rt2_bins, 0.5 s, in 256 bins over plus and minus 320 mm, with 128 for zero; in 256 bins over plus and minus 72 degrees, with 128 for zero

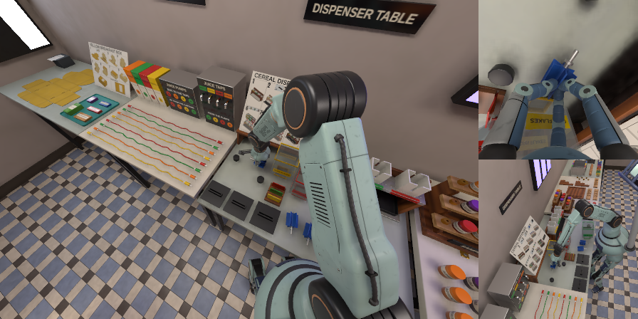R 532 57 28, 21 -14 -97, 83 -50 25, 0, tips 0 -9 145, 4 4 146, -5 4 146. Base. Camera 45 205 720, 58 -4 -81, -7 -100 0

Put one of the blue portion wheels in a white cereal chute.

0 128 127 177 131 132 156 177 128 128 128 128 128 128 128 128 128 128 128 128
